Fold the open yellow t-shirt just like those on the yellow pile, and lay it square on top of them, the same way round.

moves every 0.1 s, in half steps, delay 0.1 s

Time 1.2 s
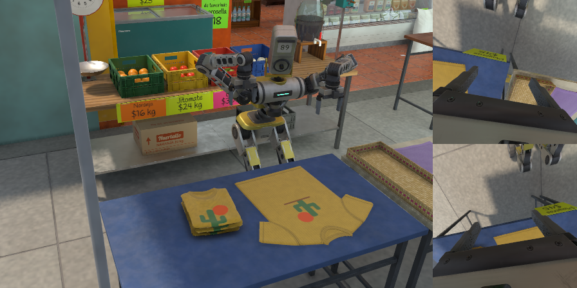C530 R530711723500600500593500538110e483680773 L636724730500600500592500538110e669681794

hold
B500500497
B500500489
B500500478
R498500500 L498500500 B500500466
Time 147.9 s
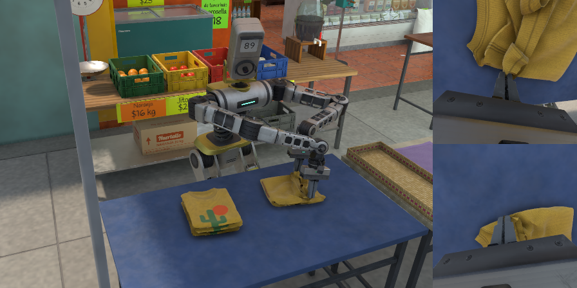C530 R599768612492596472403486482002e534698626 L591768659488599493403487482003e644709719

R504514506 L504514498
R508518506 L506516500
R508518504500498500510 L508518500500500502510
R506512502500498500507 L508514500500500502506
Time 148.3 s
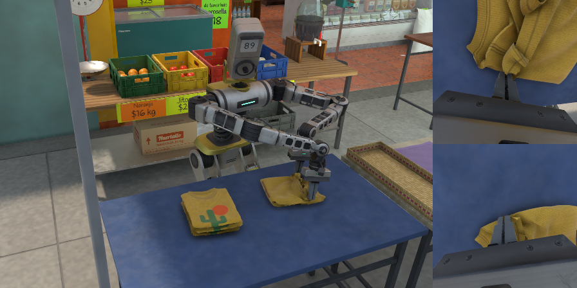C530 R601772613491596473403486482002e535700628 L592771659488599493403486482003e644710719

R506506500500500500507 L508508502500500500513
R510502500 L508502502
R512502504500500500519 L510500502500500500518
R512500504 L512498502
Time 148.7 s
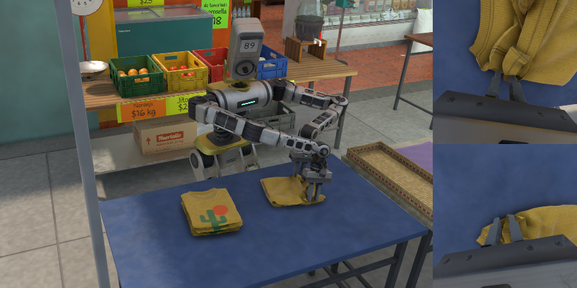C530 R603773613491596473403486481028e538702630 L594773659487599493403486482028e644711721

R510496502 L512496502
R506492500 L508492502
R504486500 L504486500
R502472500502500496500 L500474500498500496500
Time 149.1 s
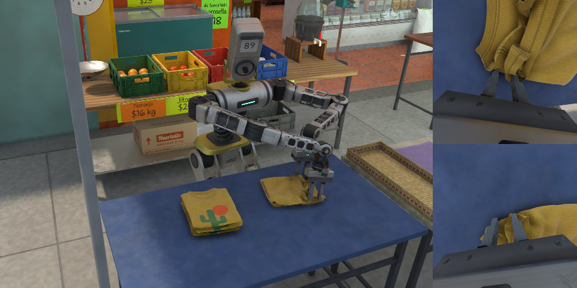C530 R604772613491596473403486481028e539702632 L596772660487599493403486482028e644710722

R500460502506500492503e483466478 L498462500496500490503e502472492
R492450502510502488500 L494450496494500484500e499468482
R484448504516502486493 L488446490491500480494
R468452509520500483500 L473450479487498478500
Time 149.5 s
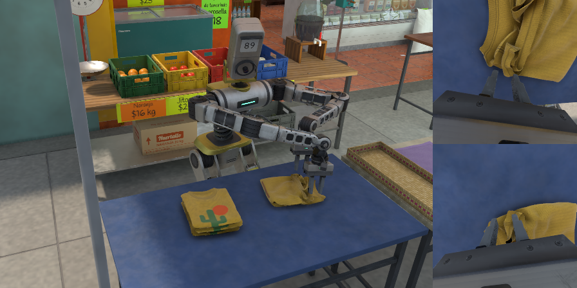C530 R603763614497597478402493482031e535696627 L595763659495599489402493482031e645706720

R452460513521500481485 L459460469483500474485
R438476514521500479500 L447478464481502473500
R430492514519498479500 L441494462481502473500
R432506512517498481500 L443506466483502476500
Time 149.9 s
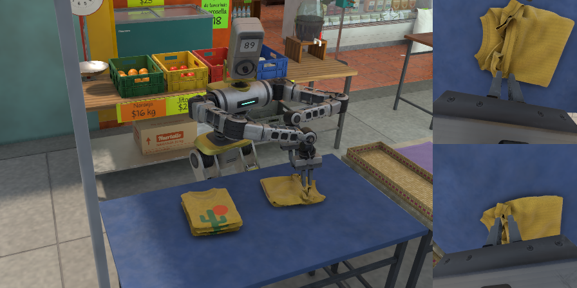C530 R592756616512599493402510482014e518690614 L586756652514596477402510482014e640701707

R442512510518498485500 L449510474485502478500
R460514505514498488500e435514478 L461514481489502482500
R474514503510498492500e456508487 L476514489494502488500
R486510500 L490508496
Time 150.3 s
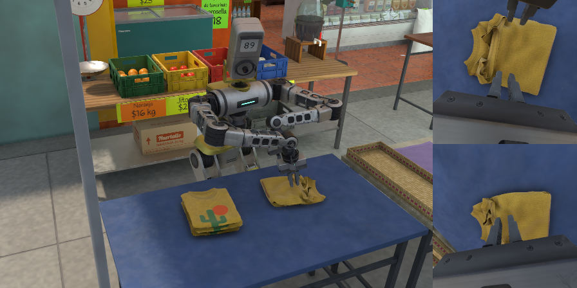C530 R582758618523597503404523482014e500693605 L576758647528590468404523482014e629702690

R496504500
R500500500500500500500 L500500500
hold
R500502500 L498504500
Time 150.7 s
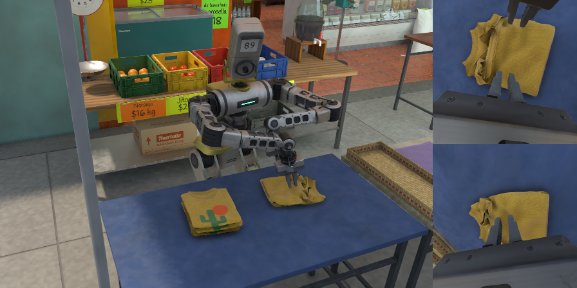C530 R580759618524597505405524482014e497693605 L575759647529590467405524482014e627703688

R500514500 L498520502
R498526500 L496536504e494514496
R500536500 L498546502e496518498
R504538500498500498500 L504548502
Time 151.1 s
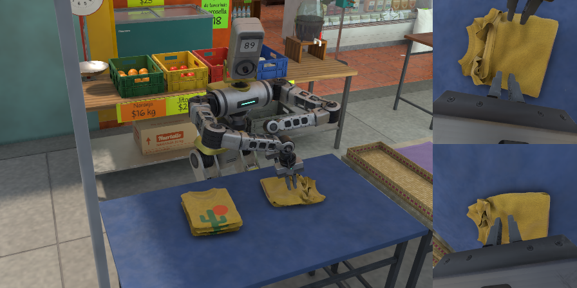C530 R580763618523597505405524482014e497695604 L574764647529590467404524482014e627704687

R512536502 L514542504
R520530503 L522532503
R528520505 L528520505
R534512507 L534510507
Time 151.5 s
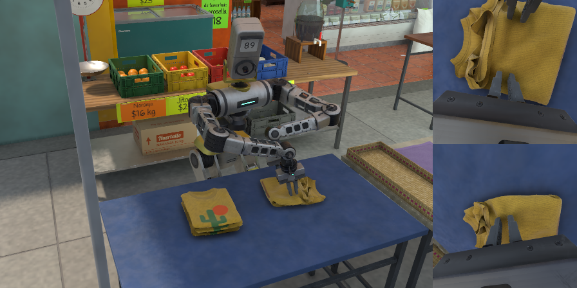C530 R584770618524597504405524482014e502700606 L579772648529590467405524482014e629709691

R538506507 L538502507
R540502507 L540498507
R542502507 L540498507500500498500
R542502507 L540498507
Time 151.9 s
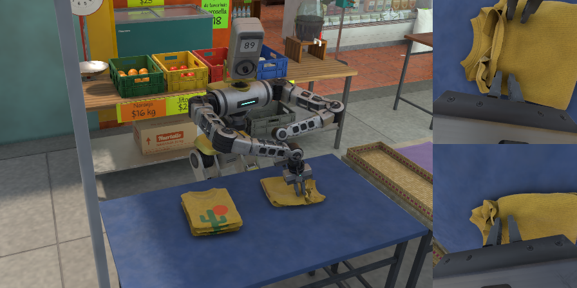C530 R593771620524597504405524482014e510702609 L587773650529590467405524482014e635707698

R540500509 L542500507
R540498509e537500519 L542500507
R542498507e541500523 L542500507e521484535
R542500505e537504523 L540500507
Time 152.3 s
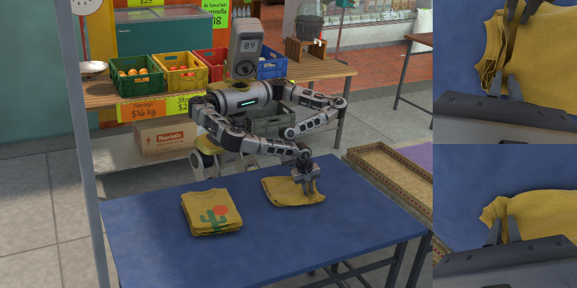C530 R600771622524597504405524482014e516702612 L595773651529590467405525482014e638706704

R538500507e535506523 L538498507
R536498507e533506523 L536498507
R532492505500500500500e533498523 L532494507
R526490505e527498519 L526488505
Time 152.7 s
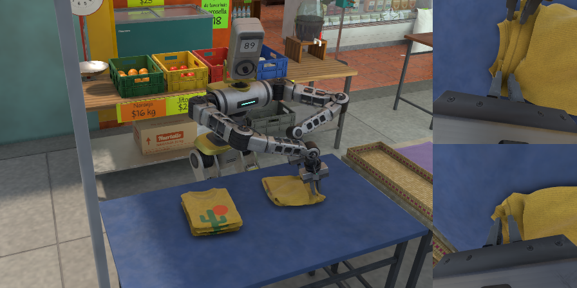C530 R609770623524597504405524482014e526703618 L604772653529590467405525482014e643703713

R518478503 L518476503
R508464502500500500504 L508464502500500502504
R496448496498500502500 L496448500502500504500
R482444493494502506508 L480440499506498508512
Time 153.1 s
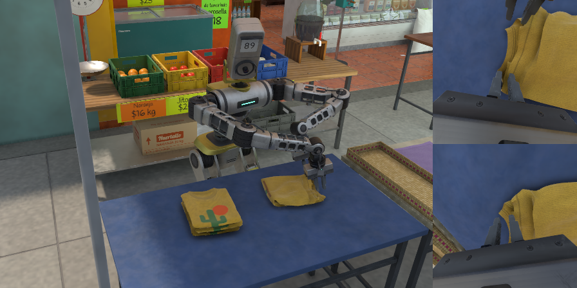C530 R611763624523597504405524482018e527700619 L606764653528590468404523483018e644699717

R460448485492502510500 L458440499510498512500
R441454482494500512508 L438448496510498516508
R427464480494500514500e457460473 L426462494513498518500
R423476480492502514506e451466473 L422478494512498516506
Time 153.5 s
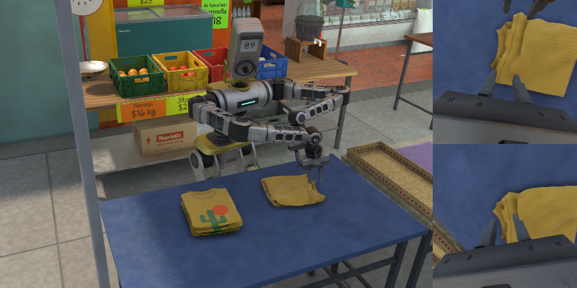C530 R600753620515599499403515481034e520692615 L594753652518595475403514482034e641694709

R429490482492500512500e455476477 L428490496510498514500
R443498484494500510500e463486483 L440496496506498512500
R468500491e480492491 L466500499
L490500498502500502500
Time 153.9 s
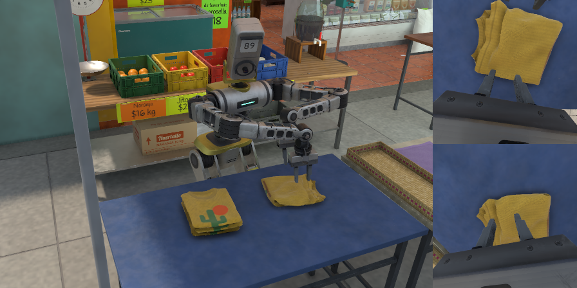C530 R588752617509599494402507481040e513688611 L582752652511597480402507482040e637694700

hold
hold
R488502496 L490502502
R476502495502502498500 L478502503502500498500
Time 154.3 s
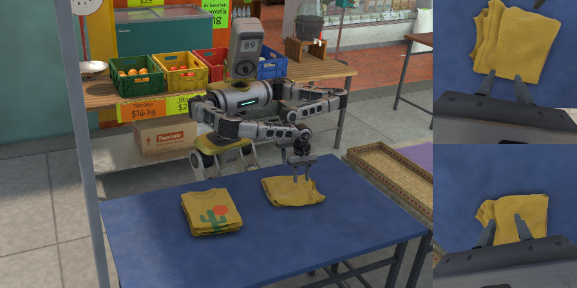C530 R587752617508599494402507481040e512688610 L581752652511598481402507482040e636693700

R462504489504502496500 L462504503506502496500
R452508487504502494500 L452508503508502496500
R440516486504502494500 L444516504508502496500
R434524486506504494500 L438522502510502496500e448502442
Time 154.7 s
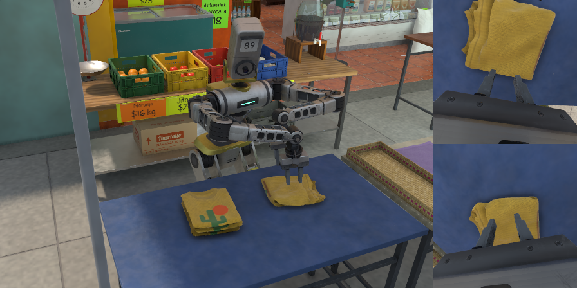C530 R577754614512599497402511483040e500689606 L571754652513598486402511484040e629694690

R434530486506504496500e429510484 L434530498510502496500
R436536488506502496500 L436536494510500496500
R444546492506500496500 L442548494510500496500
R450558494506498496500 L450558494510498496500
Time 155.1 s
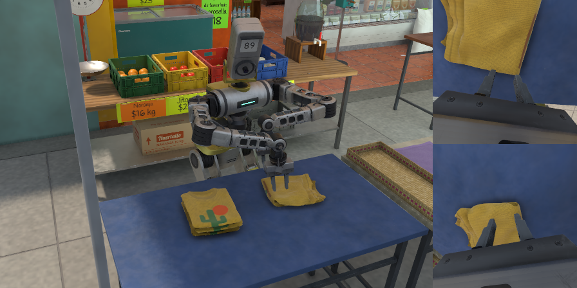C530 R565760611515599500402515486040e488691603 L559760651516598493402515485040e620695680

R468558495 L468556495508498498500
R484552498 L484550498
R496540500500500500500 L496540500
R498530500 L498532500
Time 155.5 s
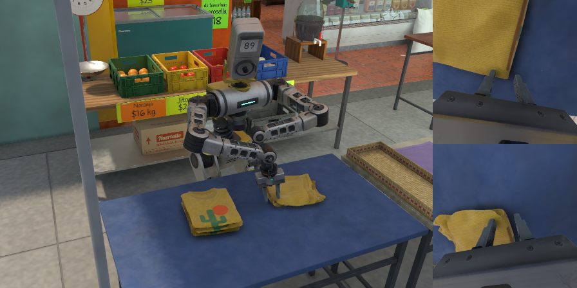C530 R559772611517599502403517485040e481698602 L553772651518598497403518485040e611702674

R500522500 L500524498
R500520500 L500518500
R500514500 L500512500
R500510500 L500510500
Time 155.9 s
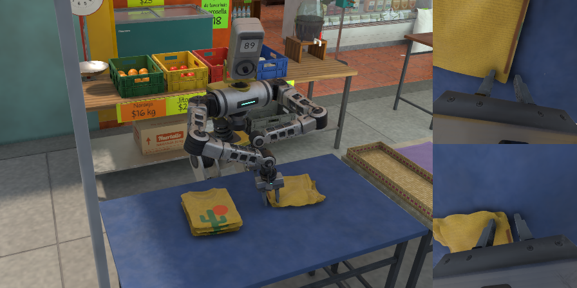C530 R559777611517599502403517485040e481701602 L553777650518598497403517485040e610706674

R500508500 L500508500
L500506500
R500506500
L500506500500500500503
L500506500500500500503
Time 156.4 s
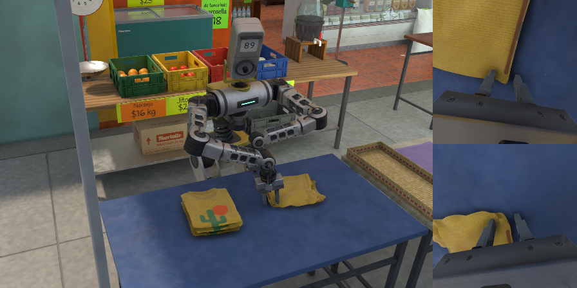C530 R559778611517598502403518485040e481702602 L553777650518598497403517485040e610706674

L500506500
hold
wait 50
R500504500502500498497e500496500 L500506500502500498496
R502504500502500496494 L502506500502500496492
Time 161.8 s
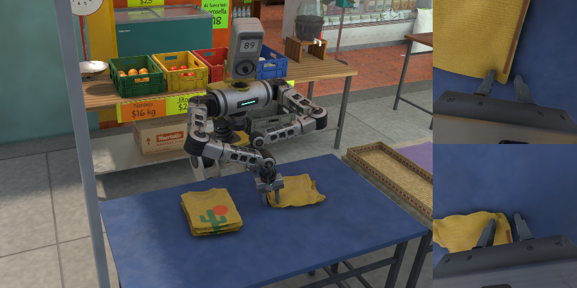C530 R559778611517598502403518485040e481702602 L553777650518598497403517485042e610706674

R504504500502500496500 L504506502502500494500
R506504500502500496500 L506504502502500494496
R508504500502500494500 L508506502502500494500
R508506502502500492500 L510504500502500494495
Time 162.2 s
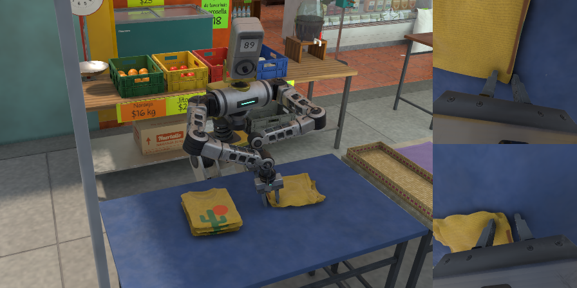C530 R559777611520598504403520486041e480701602 L553777651521598498403521486031e608706673

R508506502502500494490 L510504502502500494500
R506504502502500494487 L508504500502500494494
R504504500500500494500 L510504502502500492500
R504504500500500494494 L508504500500500492496
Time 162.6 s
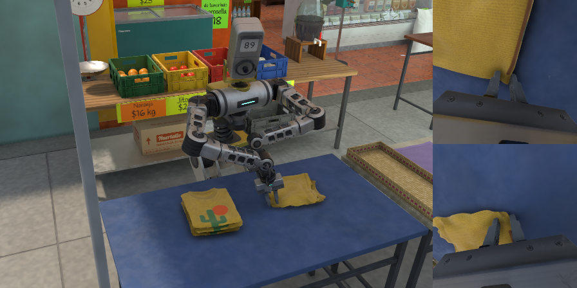C530 R561777611525597504404525486022e479702602 L554777651525597499404524486021e608705672

R506502500502500496500 L508504500500500494500
R504504500502500496494 L508502500502500494494
R504504500500500496500 L510502500502500494500
R504504502500500496494 L508502500502500494496
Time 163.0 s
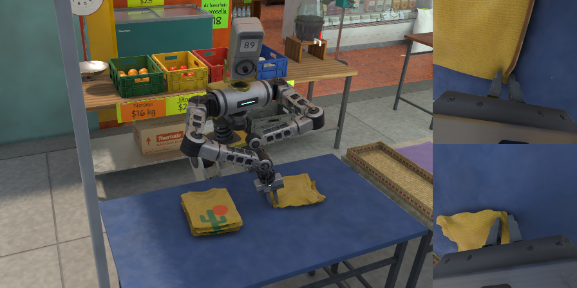C530 R562777611528596505405529486015e478703602 L555777651529596499405529486014e606705672

R506502502502500494500 L510502502500500494500
R506504500502500494494 L510502502500500494494
R506504500500500496494 L508502500502498494494
R504506500500500496500 L508504500502498494500
